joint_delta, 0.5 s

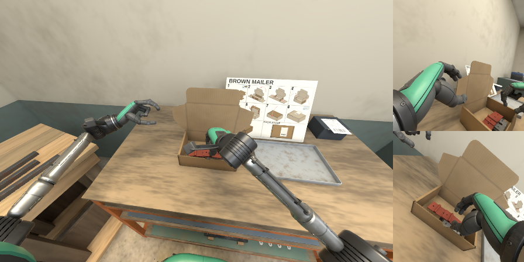R joints 36 20 -47 124 5 -86 47, 477 8 128, 21 13 -97, 96 16 23, 23, tips 16 29 123, 23 67 125, 6 67 124, -10 40 65, -21 39 59. L joints 24 46 -9 85 140 -52 -43, 562 242 205, 14 -93 -34, -77 11 -63, 45, tips 15 -17 124, 24 -77 125, 6 -77 125, -10 -40 66, -21 -39 60. Torso joints 233. Base. Head 7 34. Camera 148 12 511, 74 11 -67, 13 -99 -2

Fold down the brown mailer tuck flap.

R500408365373313502593508t499494501i500502501m500502501r500500500l500500500 L456417573532485551524500t500499500m500501500r499500500l500500500 B500500500 E500500
